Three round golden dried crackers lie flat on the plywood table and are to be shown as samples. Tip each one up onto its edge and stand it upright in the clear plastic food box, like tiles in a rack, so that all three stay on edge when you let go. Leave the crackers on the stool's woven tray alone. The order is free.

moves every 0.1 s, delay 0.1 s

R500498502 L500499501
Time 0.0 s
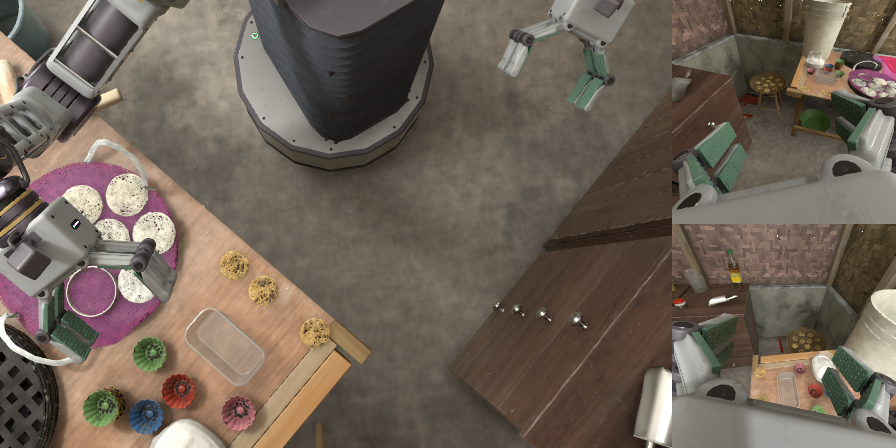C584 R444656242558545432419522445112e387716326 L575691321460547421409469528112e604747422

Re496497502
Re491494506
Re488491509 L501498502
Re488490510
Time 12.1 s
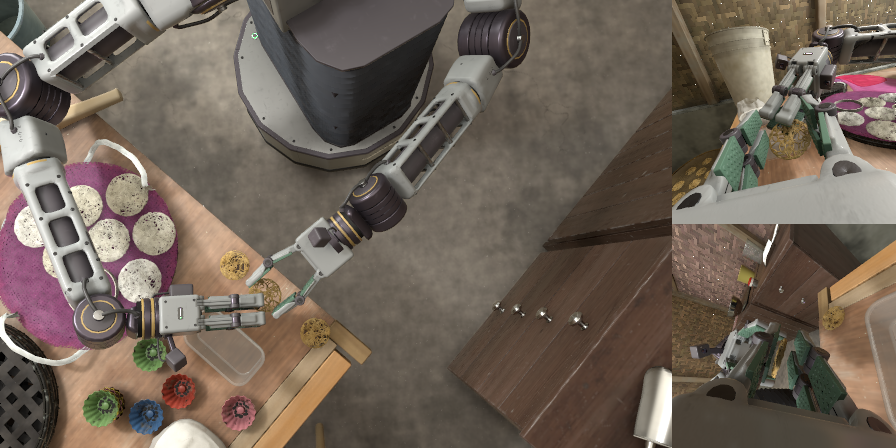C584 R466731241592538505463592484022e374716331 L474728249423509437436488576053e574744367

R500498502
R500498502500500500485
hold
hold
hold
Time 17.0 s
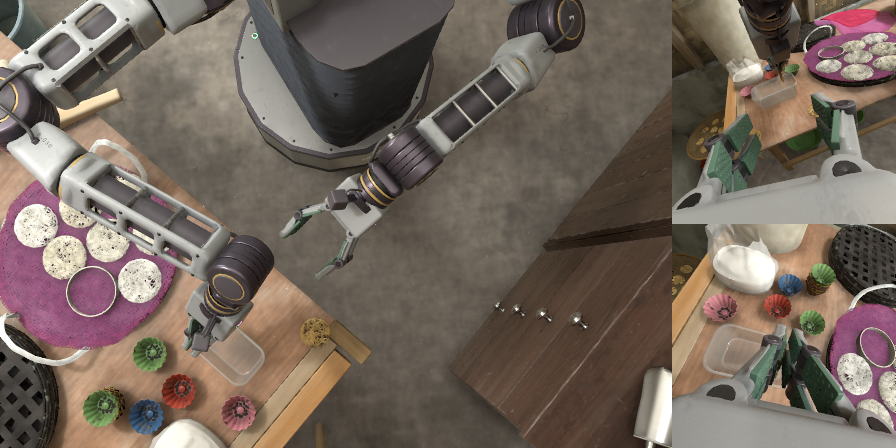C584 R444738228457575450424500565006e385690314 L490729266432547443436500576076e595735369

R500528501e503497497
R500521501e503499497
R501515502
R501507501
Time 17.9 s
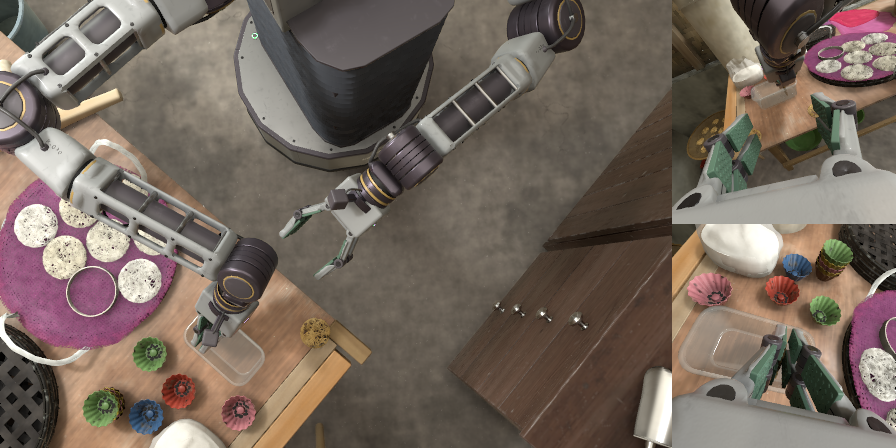C584 R444750228457575449423500564006e386690313 L490729267432547443436500576076e595735369

hold
hold
hold
R501493503 L499499502
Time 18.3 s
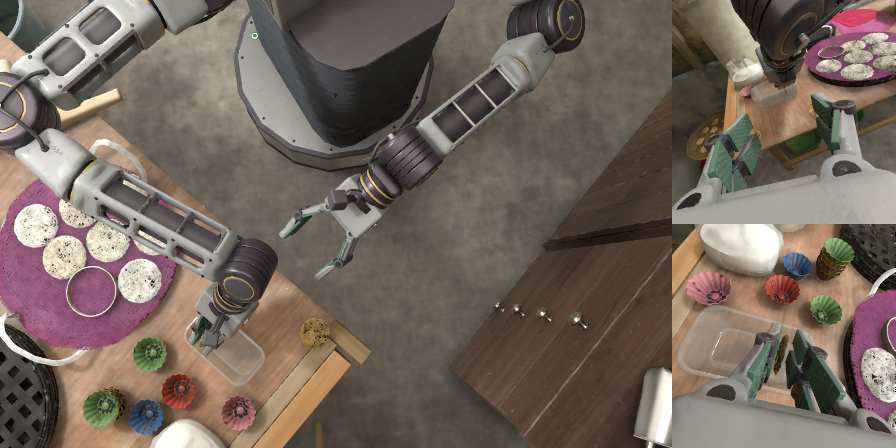C584 R444751228457575449423500564018e386690313 L490730266432547443436500576076e595735369

R502486504 L497501501
R503477505 L492503501
R505468507500499499500 L486506500
R505467508501496497500 L481508500
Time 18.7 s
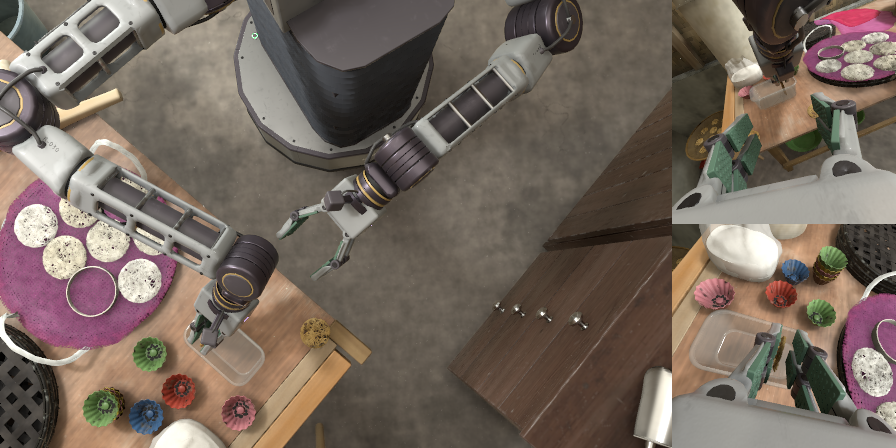C584 R445745229458575449423500564018e385689314 L488731266432547443435500576076e594735368

R504473507503491494500 L478509500
R503482506504487491504 L477509500
R503486505504485488500 L477510500
R503488505505484488500 L478510500
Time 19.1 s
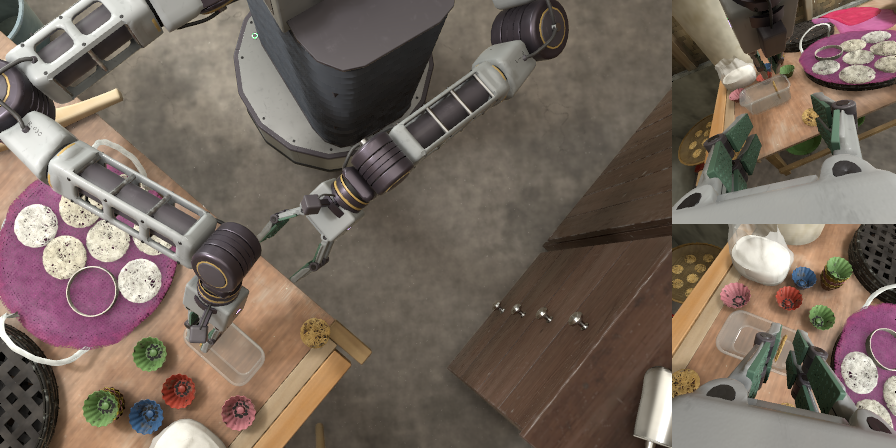C584 R446735232473581448416506553022e380694318 L479735265432547443436500576076e588736366

R503488505505484488500 L479509500
R503488505505484488500 L478509500
R503488505505484488500 L478510500
R503488505505484488500 L478510500
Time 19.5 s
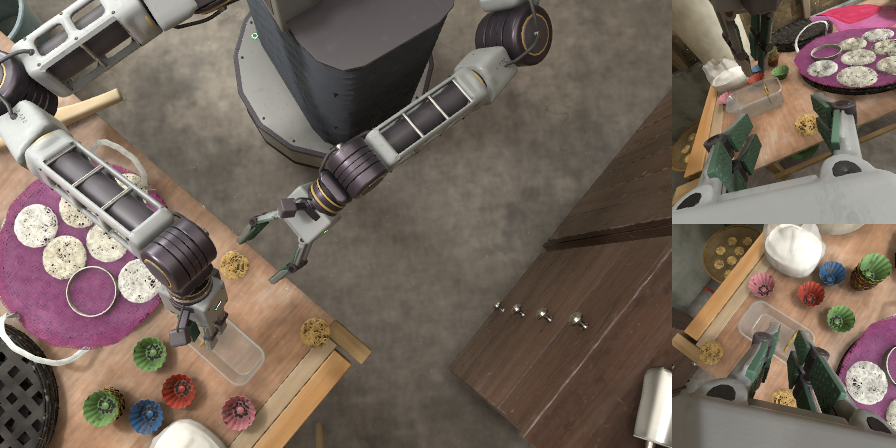C584 R447731233499587451408518534022e375704326 L469740265432547443436500577076e581737364

R503488505505485488500 L478510500
R503488506504485488500 L479510500
R503490506504486489500 L480508500
R503491505503488491500 L484506500
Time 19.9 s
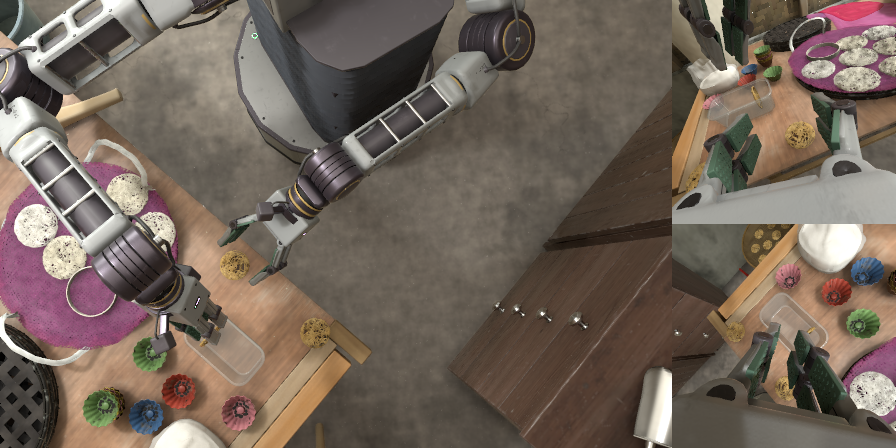C584 R448727235524588460406532515022e373711329 L460745264432547443436500576076e574738363

R502492503503492494500 L489504500
R501495503502495497500 L494501501
hold
R501498502
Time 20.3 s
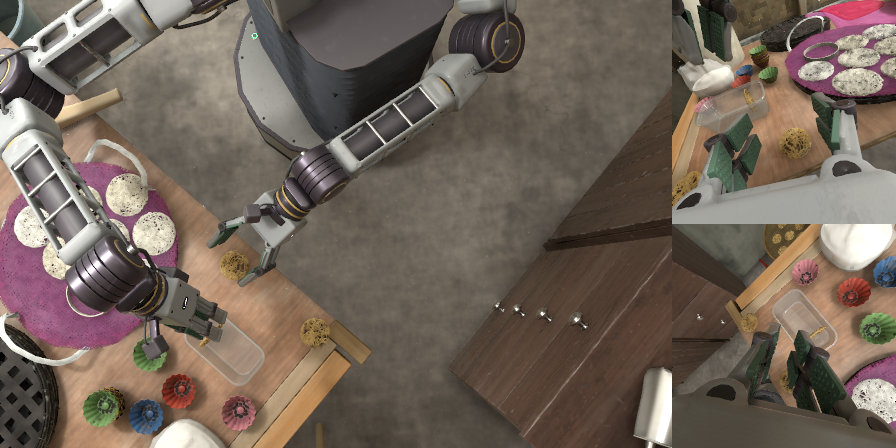C584 R449725236534588466408538506022e373712330 L456747263432547443436500576076e569738362

hold
hold
L499504500
L497510499
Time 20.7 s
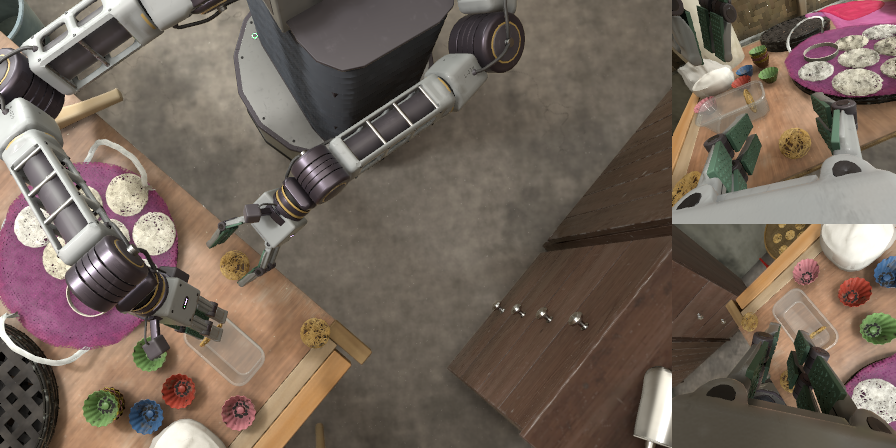C584 R449725236534588466408538506022e373712330 L456747263432547443436500576076e569738362

L494519497
L492525496
L494524496
L497517498
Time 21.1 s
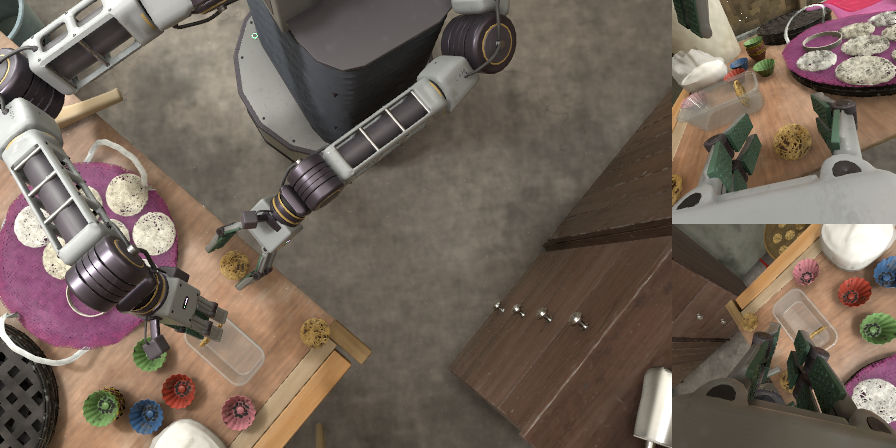C584 R449725236534588466408538506022e373712330 L453756262432547443436500577076e566740363

L499508500
L500503502
L500500502
hold
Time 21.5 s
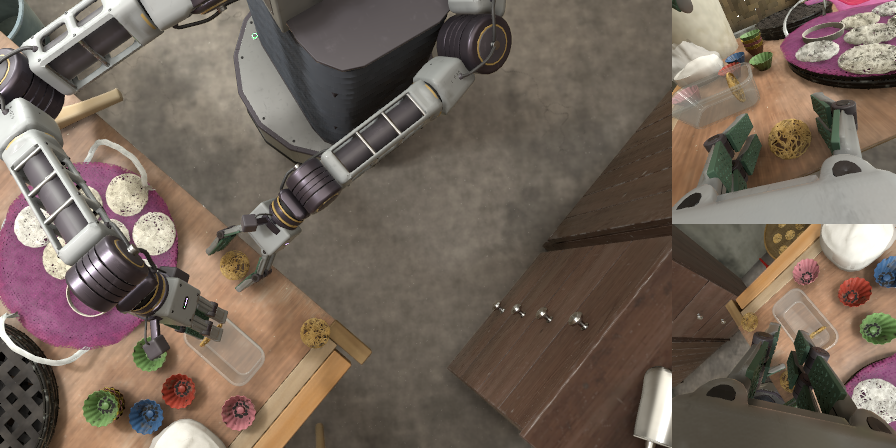C584 R449725236534588466408538506022e373712330 L452760261432547443436500577076e564742363

hold
L500499501500500499490
L500499501500500499490
L501499501500500500476
hold
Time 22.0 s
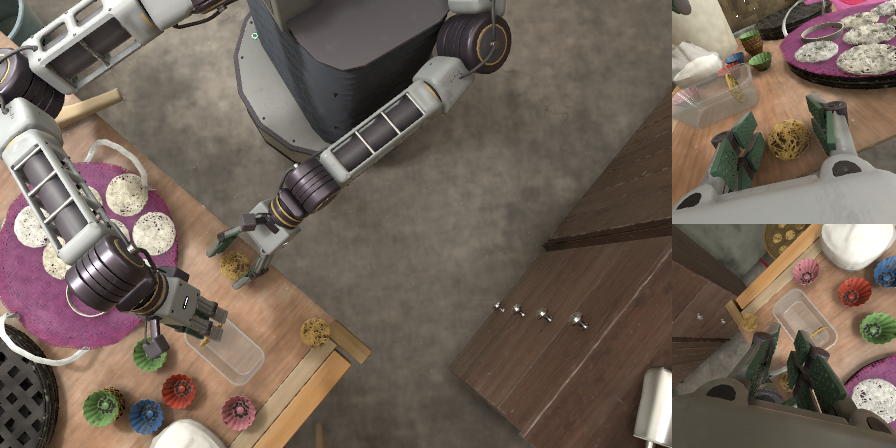C584 R449725236534588466408538506022e373712330 L452760261432547443436500577064e564741363

hold
L500501501
R500498501500499499500 L500498501
R501498502500498498500 L500494501
R502497503501496496500 L501486501
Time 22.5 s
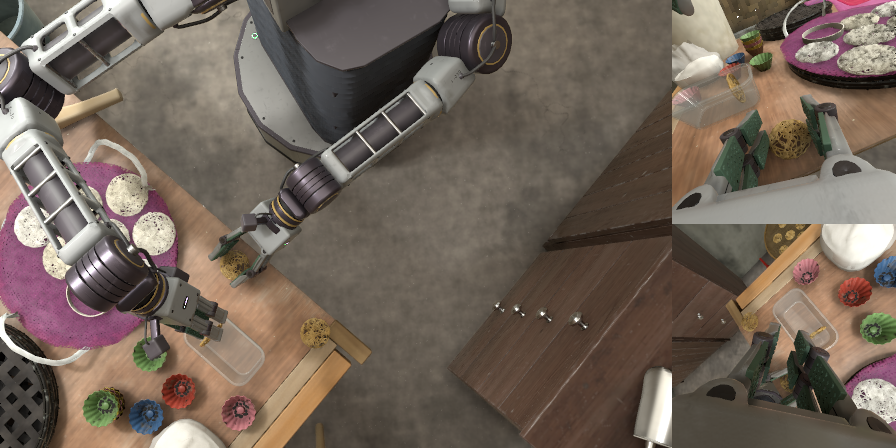C584 R449725236535588466408539506022e373712330 L452759261432547443436500577053e564741363

R503495505502492494500 L502476501499499502500
R504494506503489492500 L505472499498498507500
R504494507504488491500 L509473497496497513500
R505495506504487490500 L513475496495496517500
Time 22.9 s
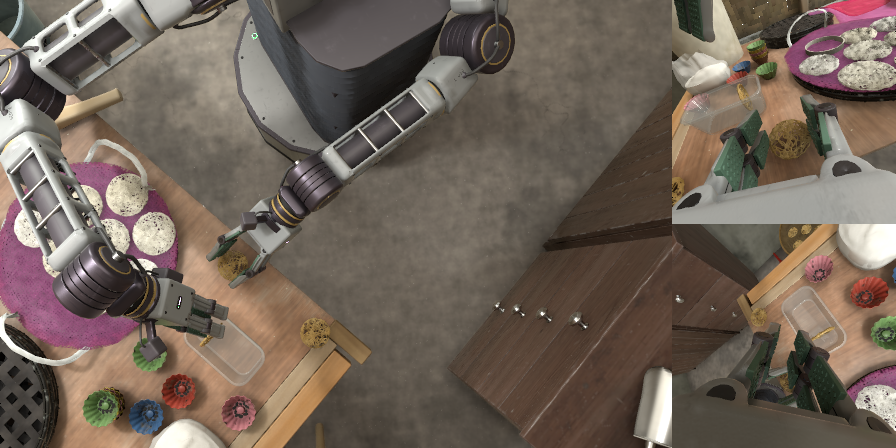C584 R450724237545585473411546498022e373714330 L453752261432543441435499576053e566741363

R505495506504487490500 L516475496494496518500
R505494507504487490500 L515476496493496519500
R505494507504487490500e500490497 L515476496493496520500
R505494507504487490500e501488495 L515476496493495520500
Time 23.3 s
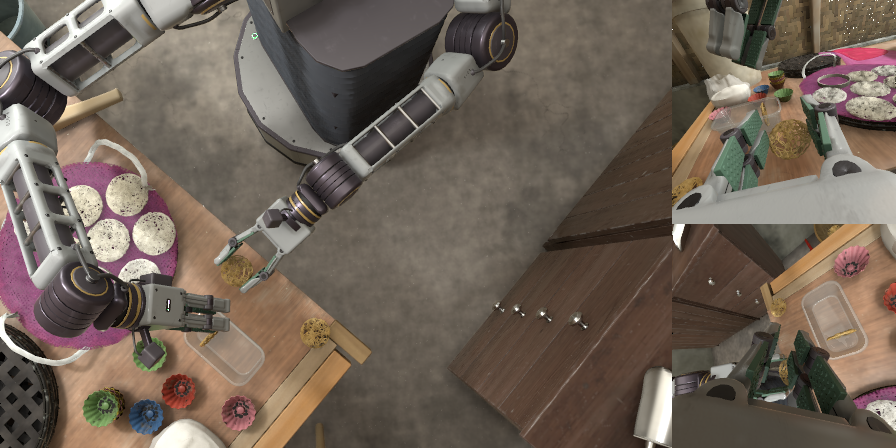C584 R452723239560579488420558486022e374714330 L459743258427521435432488573053e569748368

R504494507504487490500 L516475496493495519500
R504494506504488491500 L514477496493496518500
R503495505503490492500 L513479497494496517500
R503495504502493494500 L511484498496497514500
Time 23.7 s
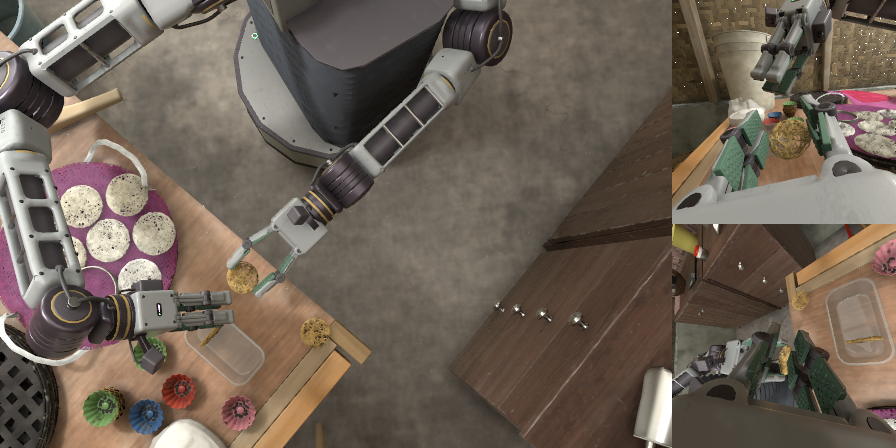C584 R454721241571570504432570476022e374710328 L465733256429495430432477570053e570754373

R502497504501495496500 L507488500497498509500
L503493500498499504500
L501496501
hold
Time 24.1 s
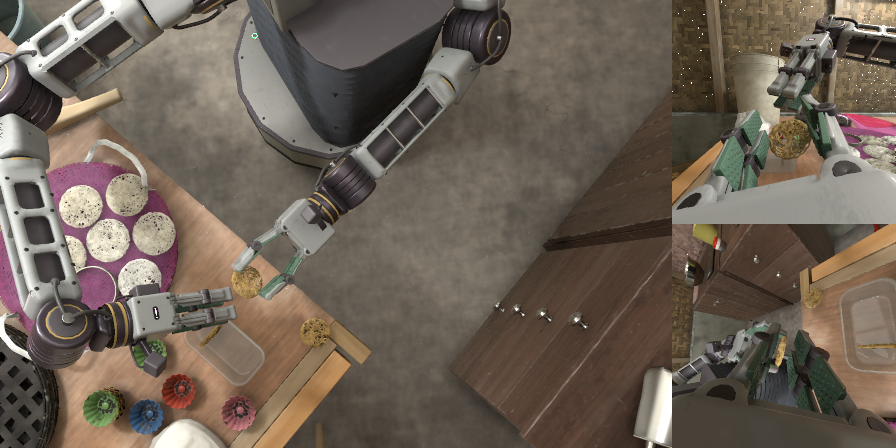C584 R454721242574566511439574473022e375708327 L468729255433482428434471569053e569756374

R500497502
hold
R502500502
R504504503
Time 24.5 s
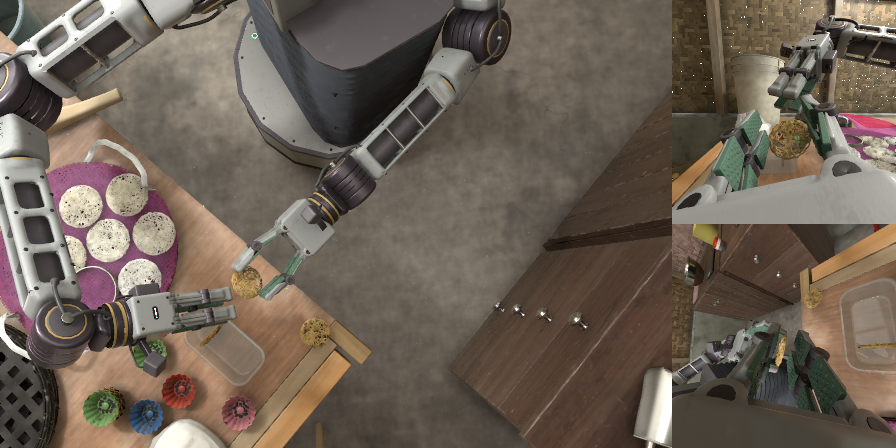C584 R454721242574566511439574473022e375708327 L468729255433482428434471569053e569756374

R506509505501500500500
R509512507
R512513508
R512512508
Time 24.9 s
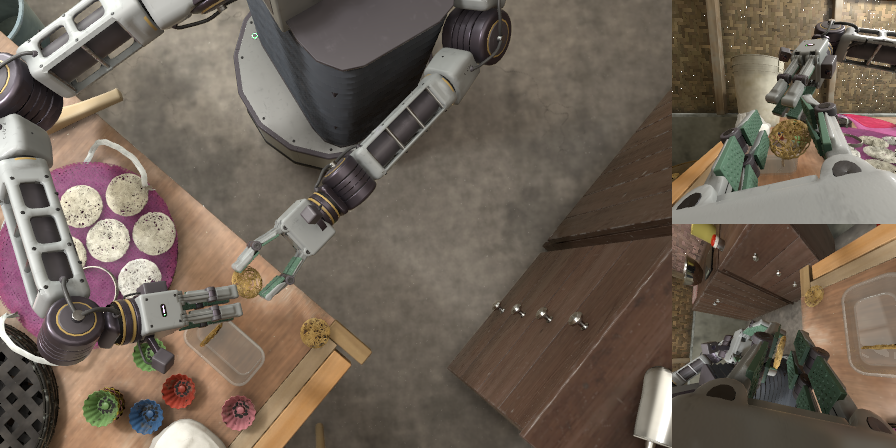C584 R457724244574566512439574474022e375709327 L468729255433482428434471569053e569756374

R510508507
R506503504
hold
R500498502
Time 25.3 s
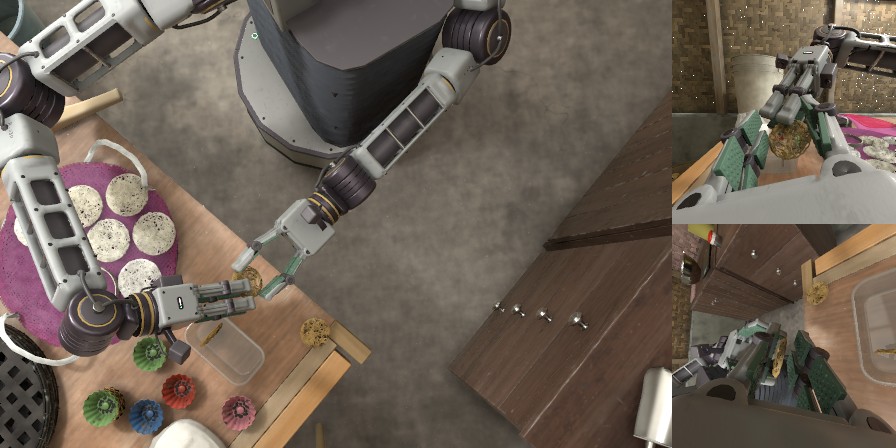C584 R461729246574566512439574474022e374711328 L468729255433482428434471569053e569756374

hold
R500498502500500500486
hold
hold
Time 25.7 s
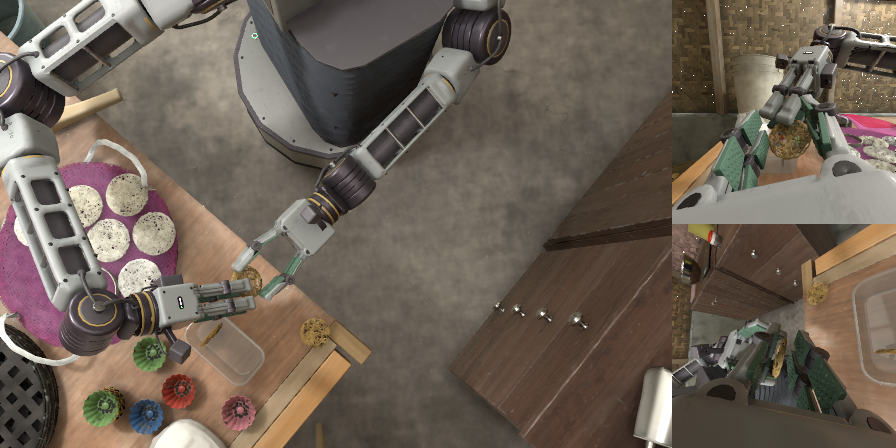C584 R461729246574566512439574474021e374711328 L468729255433482428434471569053e569756374

hold
R501498502499500500497
hold
L500498502500500501517
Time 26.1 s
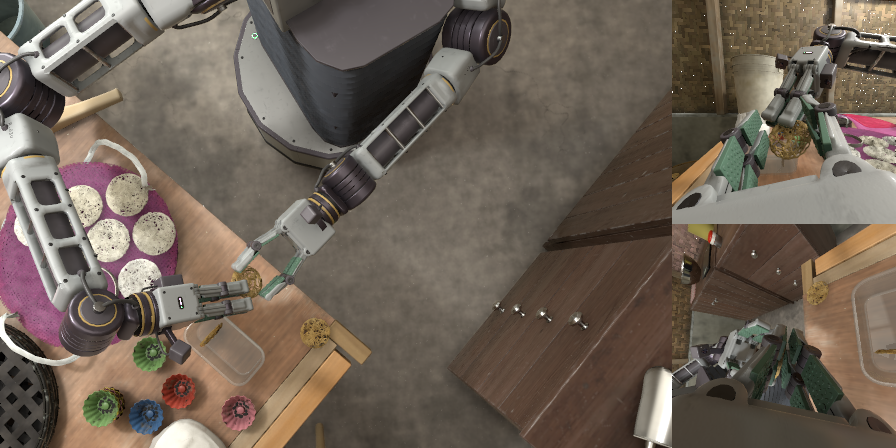C584 R461729246574566512439574474006e374711328 L468729255433482428434471569053e570756374

R500498501
hold
hold
R499497501 L502501504
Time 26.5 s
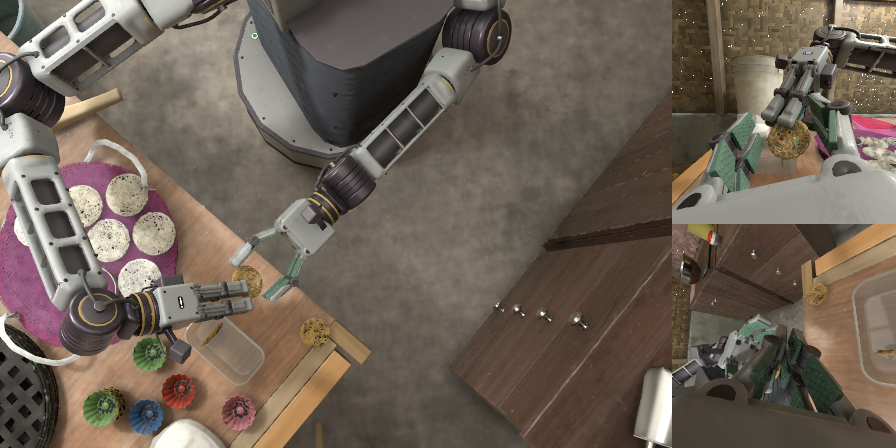C584 R461729246574566512439574473006e374711328 L468729255433482428434470569070e569756374

R496494500 L506506509
R494492497500501501500 L510510513500500499500
R493492495499505503500 L513510513501499497500
R493495493497509507500 L514508508502499495500
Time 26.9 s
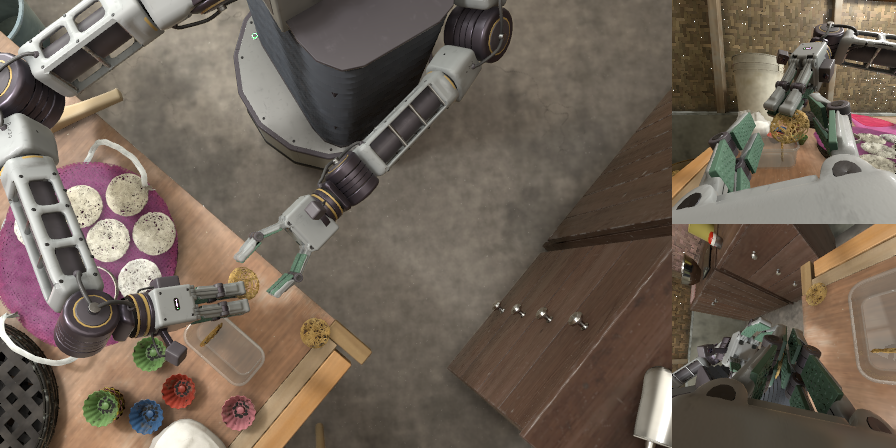C584 R459727245574566511438574474006e375711328 L470731258433482428434470569070e571758377

R495499492496513510500 L513504500503499493500
R497501492495515512500 L513499494503499492500
R497503492495516512500 L512499492504499492500
R497502492495516512500 L513499492504499492500
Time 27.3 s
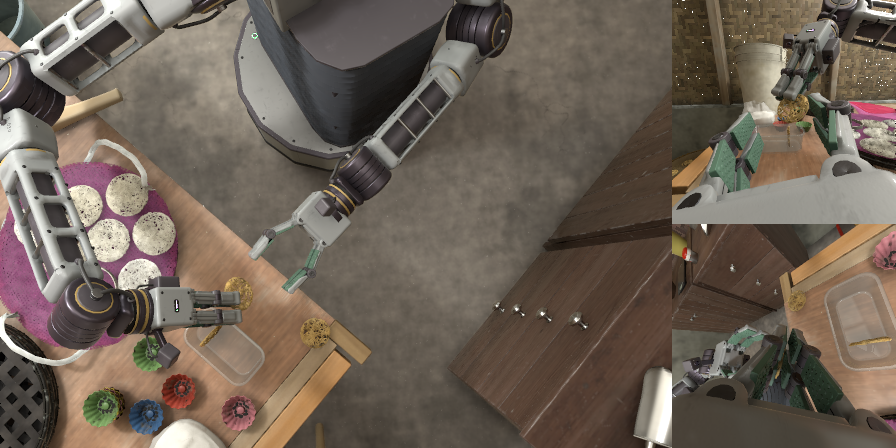C584 R457727241566575496426564481006e374712329 L475734258433491427430474567070e573761380

R497502491495516512500 L512499493504499492500
R497502492495516513500 L513499493504498492500
R497502492495516512500 L512500493504498491500
R497501492495516512500 L512499493504499491500
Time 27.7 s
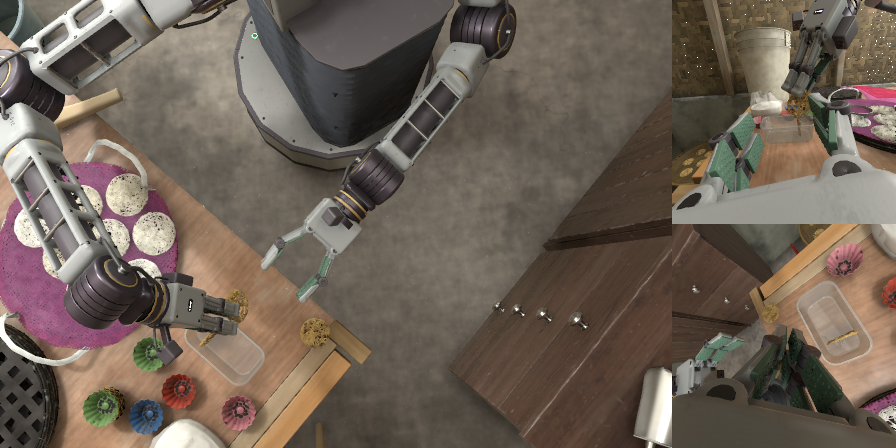C584 R455729237549584477413549496006e374712330 L481735255434503425426478564070e574759378

R497502492495515512500 L513499492504499492500
R497502492495515513500 L513500492505498492500
R497502492495516513500 L512500493505498492500
R496501492495516512500 L512498493504499492500
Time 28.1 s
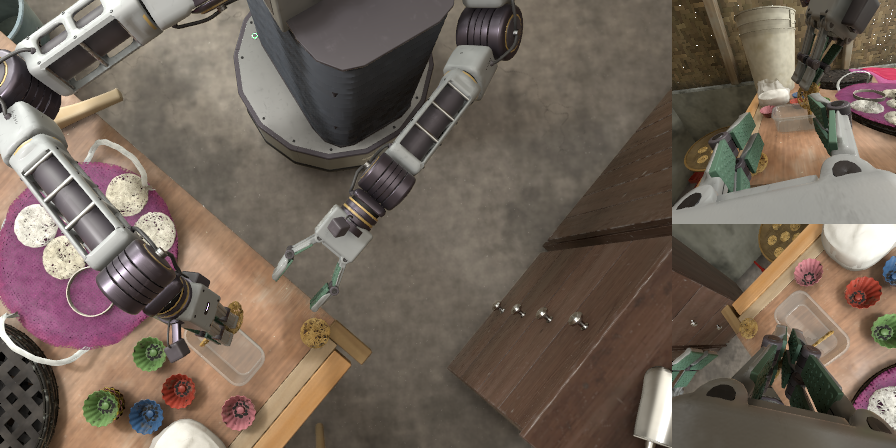C584 R454730233527588462407534513006e374707327 L486735251436516424423483561070e576755375

R496501493495516512500 L513499493504499491500
R496501492495516512500 L513499493504498491500
R497501492495516512500 L512499493504498492500
R496502493495516512500 L512499493504499492500
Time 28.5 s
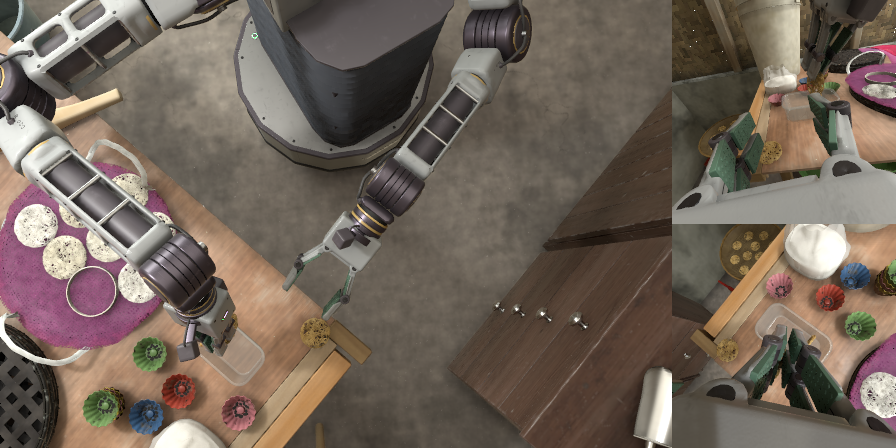C584 R453731229502588452407520532006e377699322 L491736248441528425420489559070e578750371

R497501493495516513500e517474481 L512499493504499492500
R497501493495515513500e521472480 L512499493504499491500
R497501493495515512500e525471479 L512499494504499492500
R497499494495513510500e523476482 L511499495503499493500
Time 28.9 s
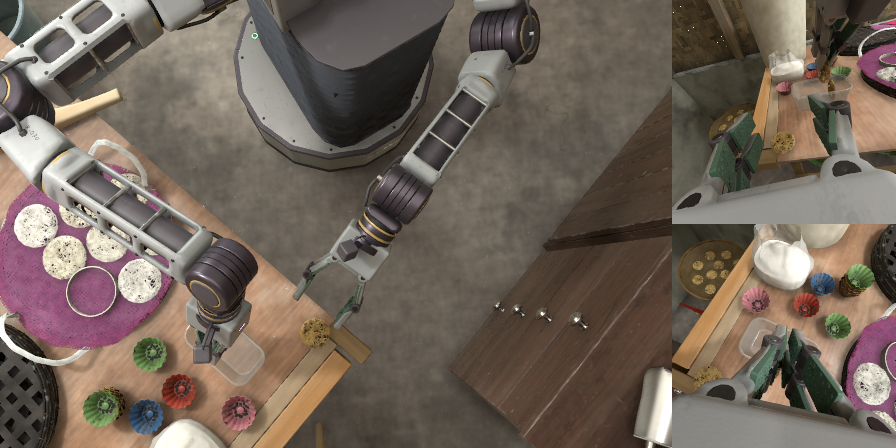C584 R451733225476582449414507551006e384688315 L496736244446539426418495557070e580744368

R498500496497510508500 L508498496502499495500
R499499498498507505500 L505498498502499496500
R499498500499504503500 L502499500
hold
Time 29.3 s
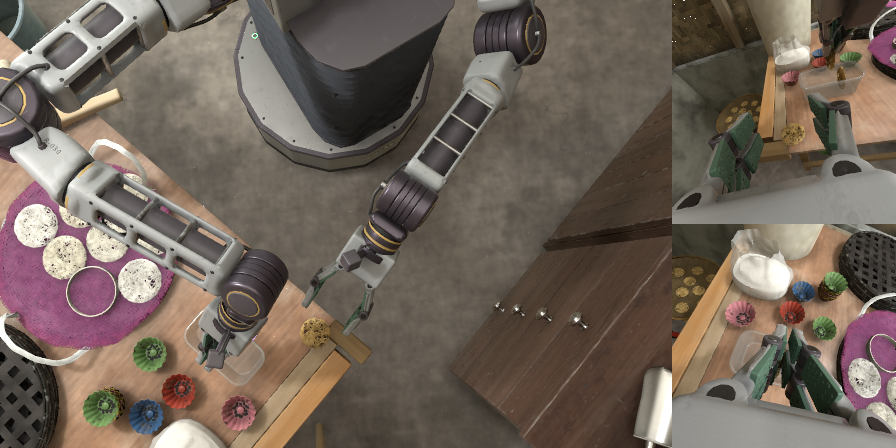C584 R450733223458576450423500564006e391680310 L500736242450547427417500556070e580739365

hold
hold
R500502501
R500507501 L501498501
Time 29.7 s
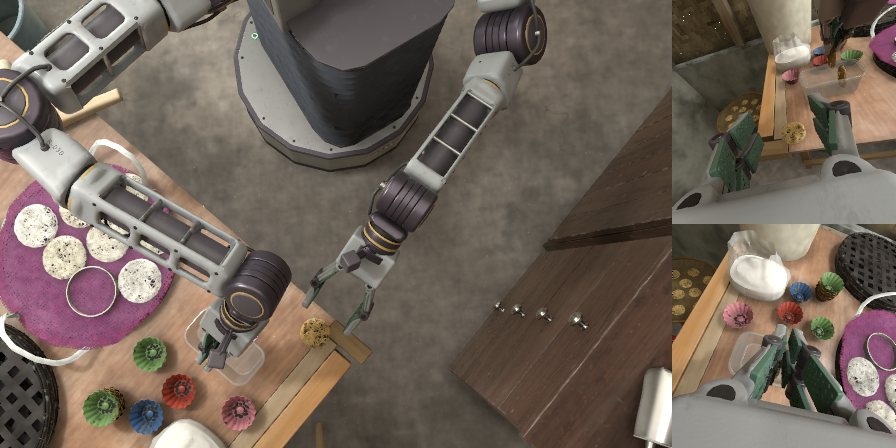C584 R450733223457575450424500565006e392679309 L500736242451547427417500556070e580739365

R500515501
R501522501
R500528501
R500528501
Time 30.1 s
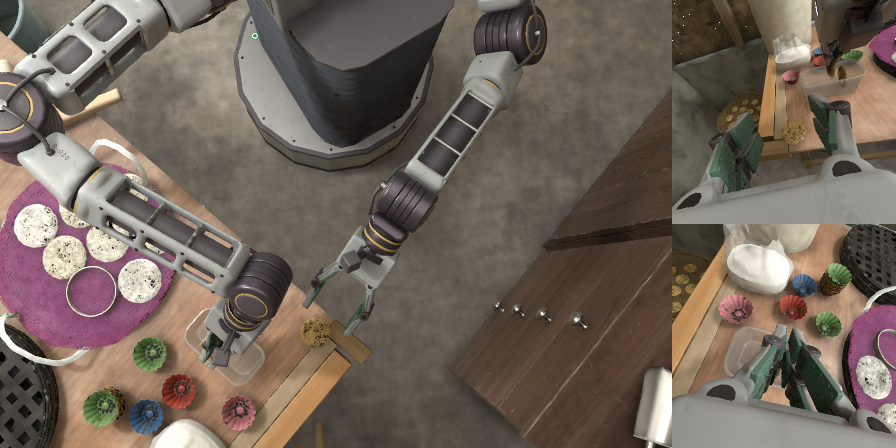C584 R450741223457575450424499565006e393680308 L500736242451547427417500556070e580739365

R500523502
R501514502
R501507502
R500502501
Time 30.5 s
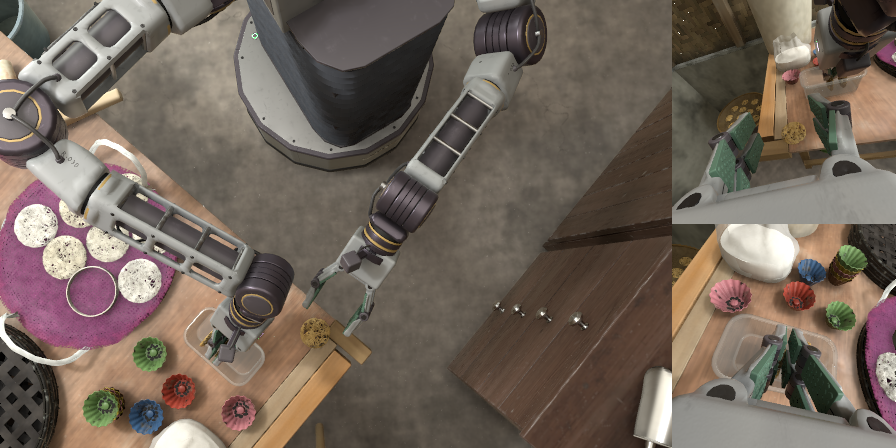C584 R450750223457575450424499565006e394681307 L500736242451547427417500556070e580739365

hold
hold
R500500501
R500499501500500500512
hold
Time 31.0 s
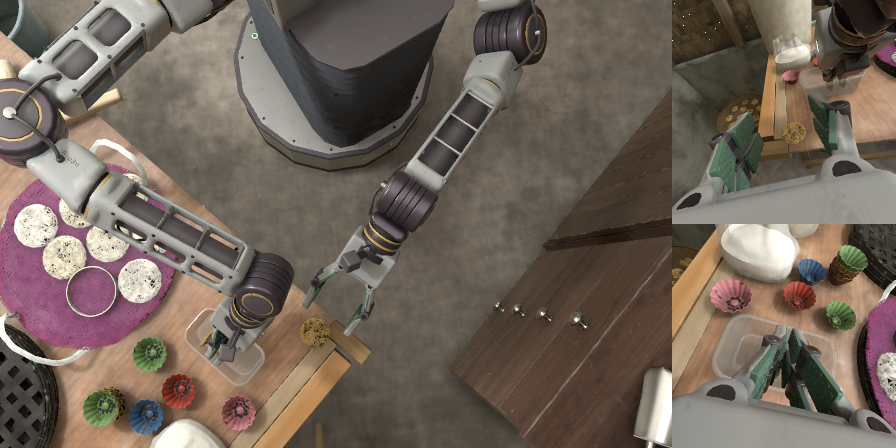C584 R450750223457575450424500565006e394681307 L500736242451547427417500556070e580739365

hold
hold
R500496502 L500498502
R501490503 L499499501
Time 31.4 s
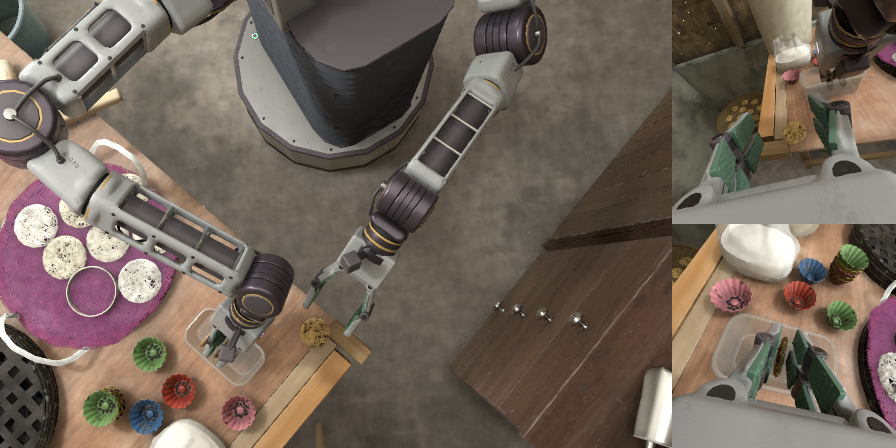C584 R450751223457575450424500565018e394681307 L500736242451547427417500556070e580739365

R502482504e498502501 L499500500
R504472506500499499500e498500502 L498502499
R505466508501498498500 L497503497
R505468508502493495500 L497505496
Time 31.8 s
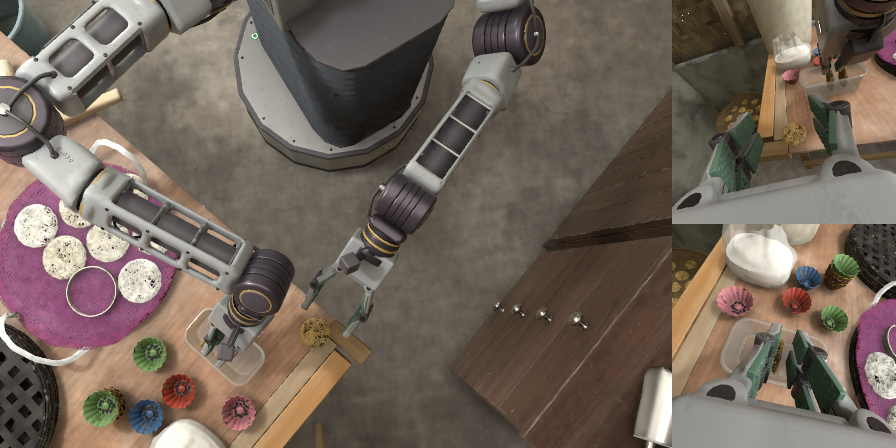C584 R451743224458575449423500564018e393682308 L499738241451547427417500556070e580739365

R503477507504489492504 L497504496
R501485506505487489500 L496506495
R501488506505485489500 L495505495
R502489507505484488500 L497505495
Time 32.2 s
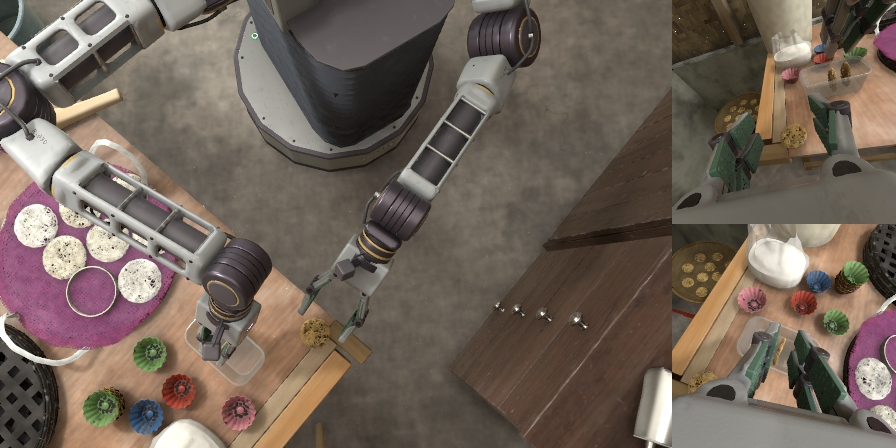C584 R452734226476583449415507551022e385686314 L497740238451547427417500556070e577739364

R502488507506484488500 L497505496
R502487506506485488500 L497505496
R502488506506485488500 L496505496
R502489507505484488500 L497505495
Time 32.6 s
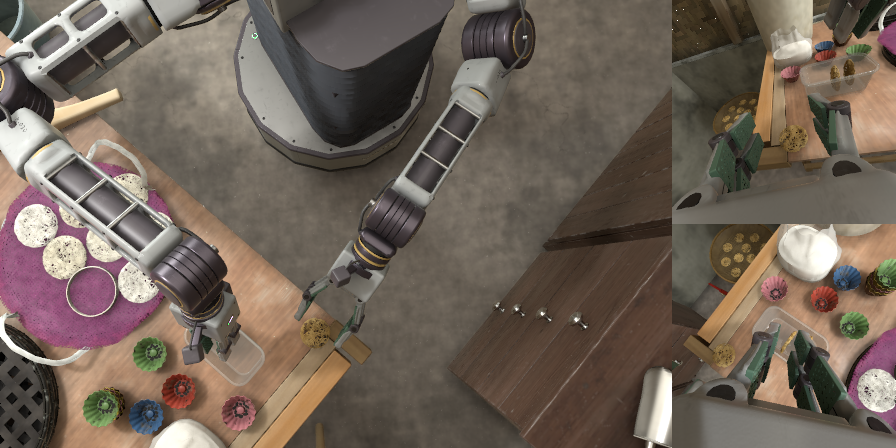C584 R453730229501589454407518532022e378696321 L496743236451547427417500556070e575738363

R502488507505484488500 L496505495
R501488506505486489500 L497505496
R502489505504488490500 L497504497
R502492505503491493500 L498502498
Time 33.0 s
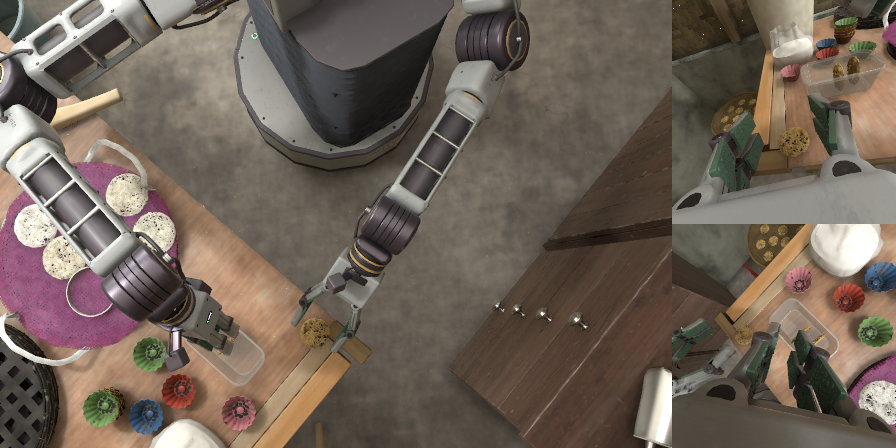C584 R453726231525590463406532514022e376702325 L494746233451547427417500556070e572737362

R501494504502494496500 L499500500
R500496502501497498500 L500499501
hold
hold
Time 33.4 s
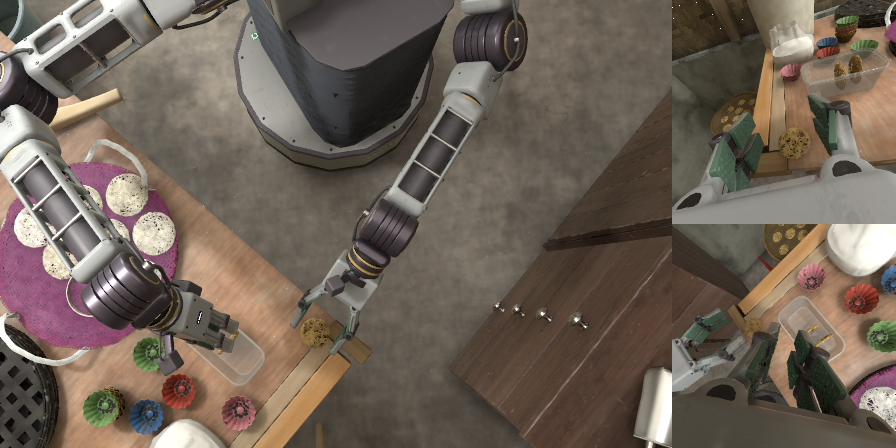C584 R454725231533589468407537508022e375704325 L494747232451547427417500556070e571737362

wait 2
L499503500
L498510498
L496520495
L494525493e487497497
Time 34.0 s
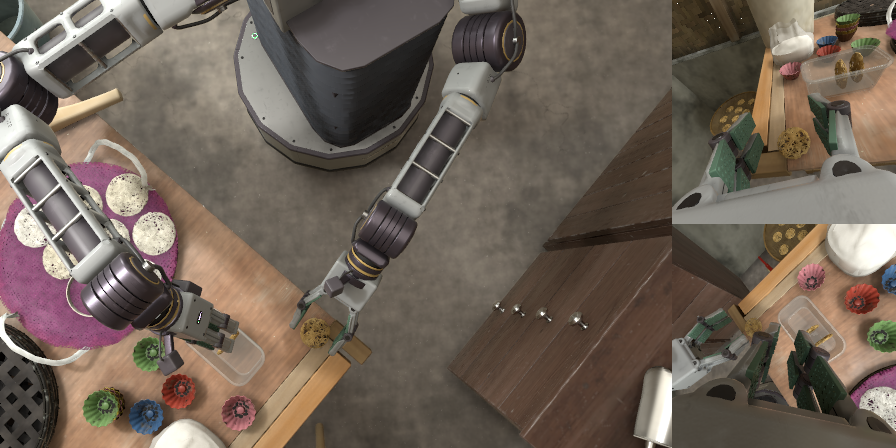C584 R454725231533589468407537508022e375704325 L493749232451547427417500556070e570737362

L495524495e491494496
L498516497e495494497
L500508500
L500503501
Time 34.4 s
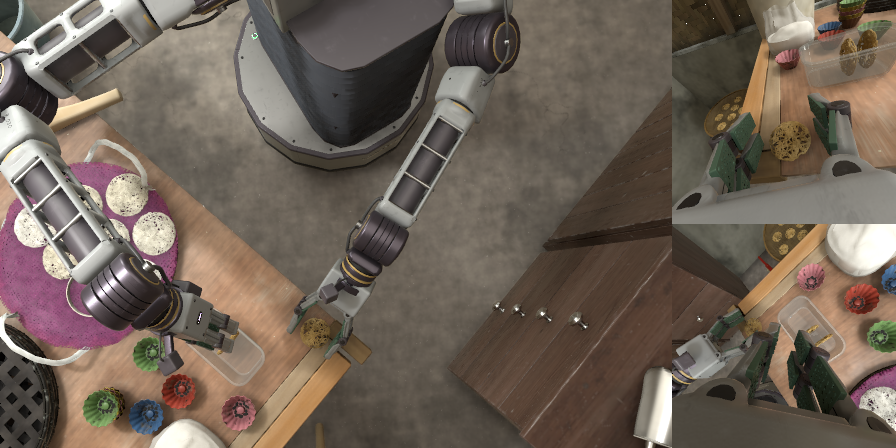C584 R454725231533589468407537508022e375704325 L491759229451547427417500556070e567736361

hold
hold
hold
L500500502500500500481
hold
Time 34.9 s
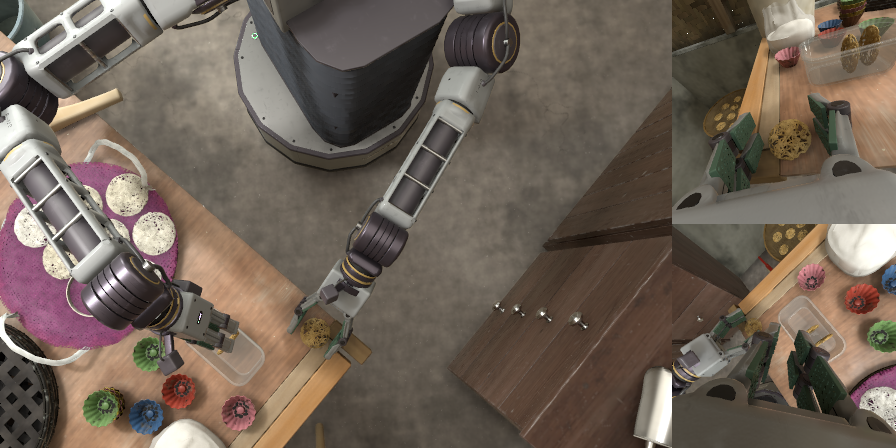C584 R454725231533589468407537508022e375704325 L492760229451547427417500556070e567736361

hold
hold
hold
hold
R501498502500499500500 L502498500
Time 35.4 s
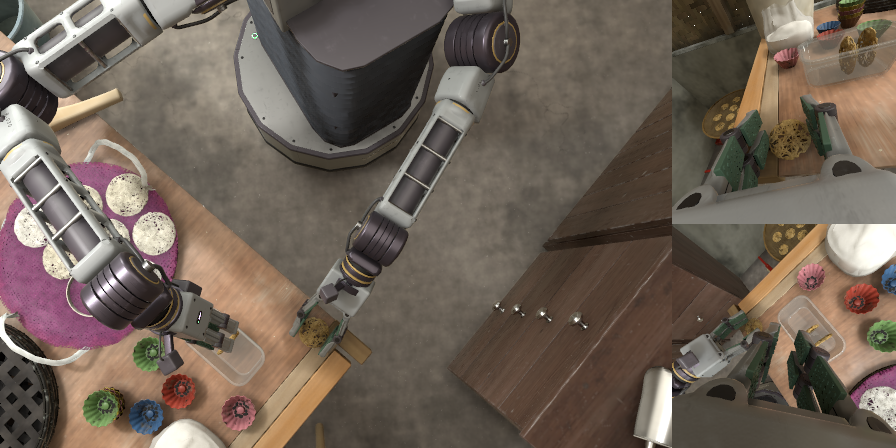C584 R454725232533589468407537508022e375704325 L491760229450547427417499556053e567736361

R501498503501498499500 L502494501
R502497504502495496500 L500486502499500500500
R502495506503492494500 L497476505498500502500
R503494507503490492500 L493472510497500506500
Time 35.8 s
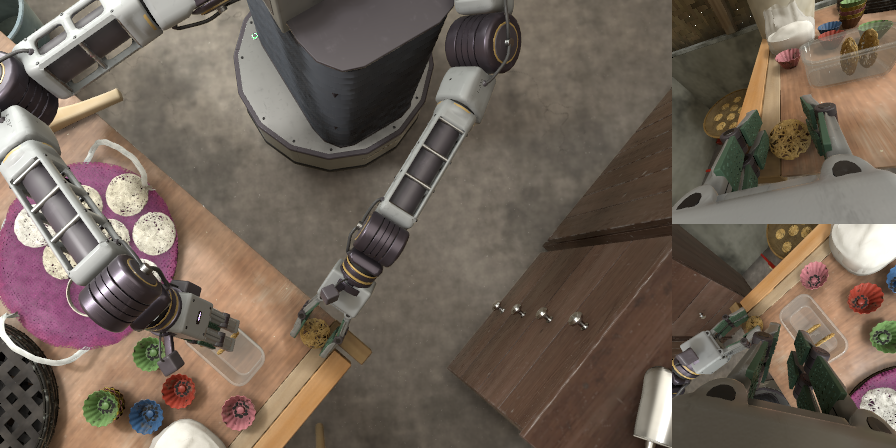C584 R454725232536589471408539506022e375704325 L491758229450547427417499556053e567736361

R504494508504488491500 L489472516495501511500
R504495508504488490500 L485475521493502516500
R504494508505487490500 L482476523492502518500
R503495508505487490500 L482476524491502519500
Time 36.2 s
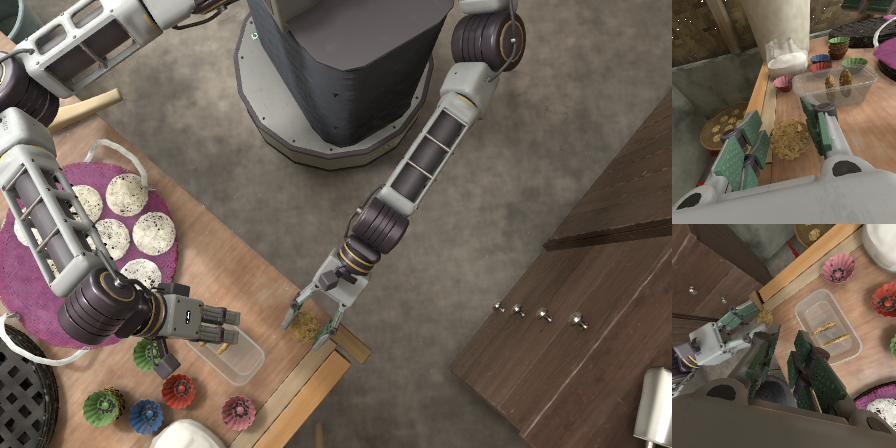C584 R455723234550585482413550494022e375705326 L487747234444534425418492557053e571741364

R503494507504487491500 L481474524491503519500
R504495508504488491500 L482476524492503519500
R504494508505487490500 L481475525492502520500
R503495508505488490500 L482477524492502519500
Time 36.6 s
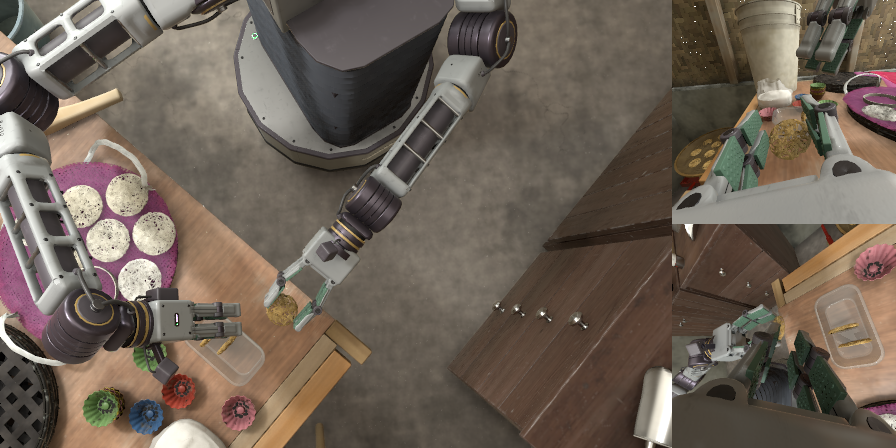C584 R457722237563578498423562483022e376703325 L479738243435509424424478562053e570751370

R503494507504490492500 L483478522492502517500
R502496506502492494500 L487483517494502513500
R502496504501495496500 L491488513496501509500
R501498503501497498500 L496492507498501505500
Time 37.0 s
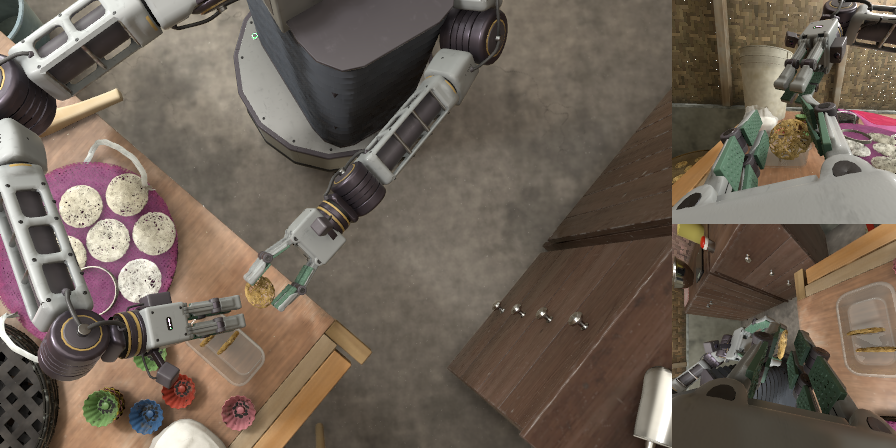C584 R458720239571570513434571476022e377700323 L472730251434486426433467566053e568757374

hold
R500498502500500500500 L500497502
hold
hold
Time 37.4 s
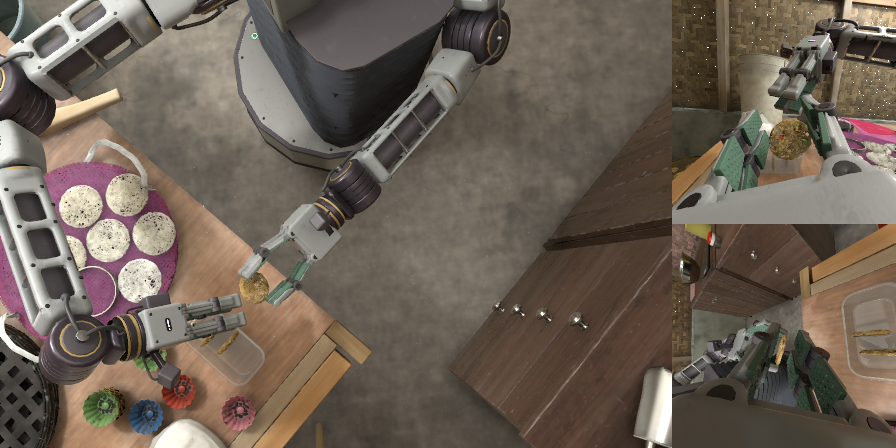C584 R458720240572568515436573475022e377699322 L471728253434482427435465567053e569756374

hold
R503502503
R506506505
R508511507
